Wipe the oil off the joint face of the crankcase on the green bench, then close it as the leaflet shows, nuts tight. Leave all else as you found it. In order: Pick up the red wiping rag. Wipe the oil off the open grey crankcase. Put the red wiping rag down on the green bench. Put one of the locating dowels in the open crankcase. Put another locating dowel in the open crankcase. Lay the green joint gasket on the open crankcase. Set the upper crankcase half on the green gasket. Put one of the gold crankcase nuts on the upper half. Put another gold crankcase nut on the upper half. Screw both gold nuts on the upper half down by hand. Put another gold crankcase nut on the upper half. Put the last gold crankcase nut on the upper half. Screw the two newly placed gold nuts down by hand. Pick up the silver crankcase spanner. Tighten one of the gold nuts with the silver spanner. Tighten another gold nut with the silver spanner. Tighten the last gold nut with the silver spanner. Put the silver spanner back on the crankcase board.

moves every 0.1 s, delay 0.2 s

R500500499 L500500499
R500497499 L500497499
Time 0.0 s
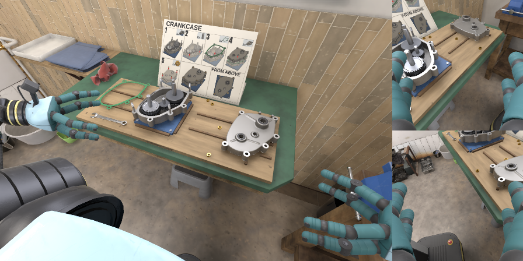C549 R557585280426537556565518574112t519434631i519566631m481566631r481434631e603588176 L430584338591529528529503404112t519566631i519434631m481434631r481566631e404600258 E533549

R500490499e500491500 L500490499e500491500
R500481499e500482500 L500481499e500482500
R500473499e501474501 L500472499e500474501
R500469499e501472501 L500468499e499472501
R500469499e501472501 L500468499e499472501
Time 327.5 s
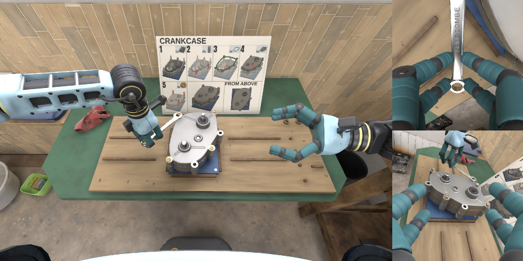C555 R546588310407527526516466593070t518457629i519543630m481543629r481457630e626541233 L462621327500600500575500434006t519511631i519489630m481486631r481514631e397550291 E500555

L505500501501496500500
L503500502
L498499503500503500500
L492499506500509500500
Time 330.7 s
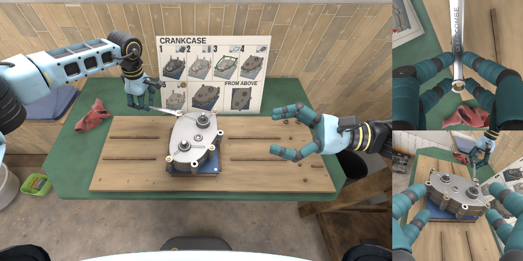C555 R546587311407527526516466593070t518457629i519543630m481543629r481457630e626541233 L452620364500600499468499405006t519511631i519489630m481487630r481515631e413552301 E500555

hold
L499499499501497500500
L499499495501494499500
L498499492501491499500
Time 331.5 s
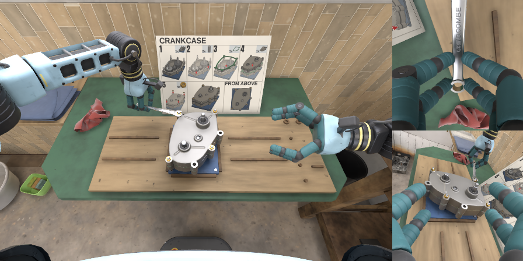C555 R546588310407527526516466593070t518457629i519543630m481543629r481457630e626541232 L452621362500600500476501403006t519511631i519489630m481486630r481514631e409551298 E500555

L491499498
L490499498
L489498498
L489496498500499500500
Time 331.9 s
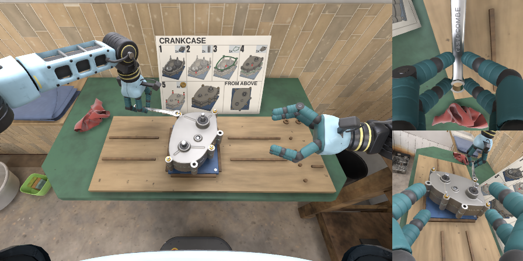C555 R546588310407527526516466593070t518457629i519543630m481543629r481457630e626541232 L449620361500600501478501403006t519511631i519489630m481486630r481514631e407551298 E500555

L489495496500498500500
L492496492500495500500
L495498487500492500500
L498499482500488500500i500536474r500459470
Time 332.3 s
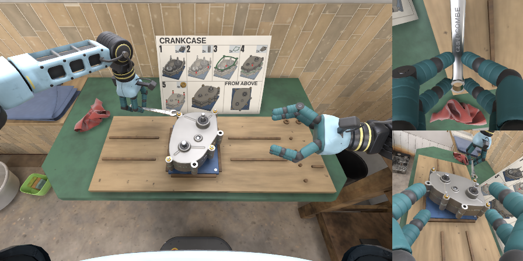C555 R546588310407527526516466593070t518457629i519543630m481543629r481457630e626541232 L446619360500600501479501402006t519511630i519489630m481487630r481514631e405551296 E500555

L499499479500485499500
L500499475499482499500e485496490
L502499472499480499500e486496490
L503500470499478500500e487496490
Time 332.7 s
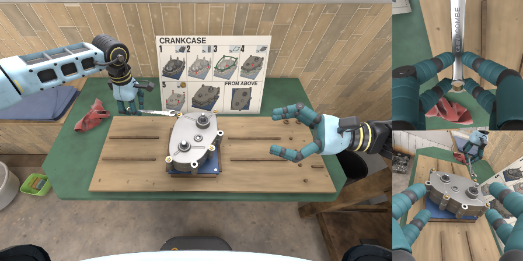C555 R546588310407527526516466593070t518457629i519543630m481543629r481457630e626541232 L445619355500600501493501400006t519511630i519489630m481486630r481514631e400550293 E500555

L505500469500478500500e488497489
L506500471500479500500
L508499472500480499500
L510499473499479499500
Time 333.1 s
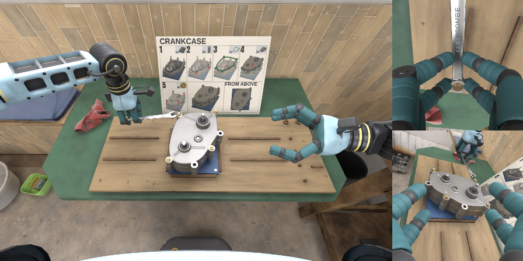C555 R546588310407527526516466593070t518457629i519543630m481543629r481457630e626541232 L447620345499600501519501402006t519511630i519489630m481486630r481514631e395549289 E500555

L512499472499478499500
L513500473499478500500
L514499476500480500500
L513499479500483500500
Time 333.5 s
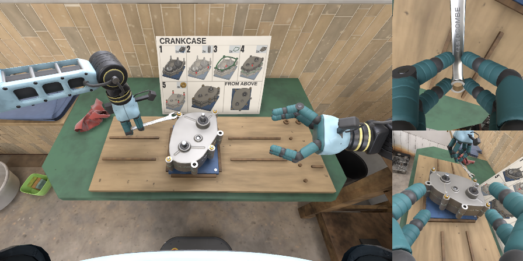C555 R546588310407527526516466593070t518457629i519543630m481543629r481457630e626541232 L450620336500600501543501410006t519511630i519489630m481486630r481514631e393549287 E500555

L511499482500485499500
L508500486499488499500
L505500490499492499500
L503500494500496500500
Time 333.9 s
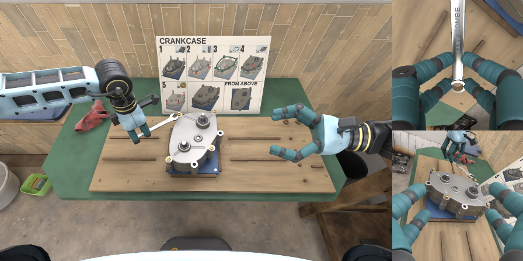C555 R546588310407527526516466593070t518457629i519543630m481543629r481457630e626541232 L455619329500600501561501420006t519511630i519489630m481486630r481514631e392549287 E500555

L501499497
hold
hold
hold
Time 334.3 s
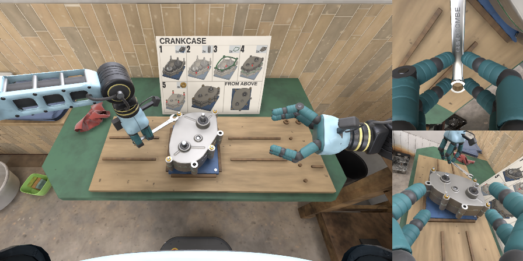C555 R546588310407527526516466593070t518457629i519543630m481543629r481457630e626541232 L456620327500600501565501424006t519511630i519489630m481486630r481514631e392549287 E500555

L499500501500501499500
L499502503
L499502504500502499500
L500502504500502500500
L501501504500502500500
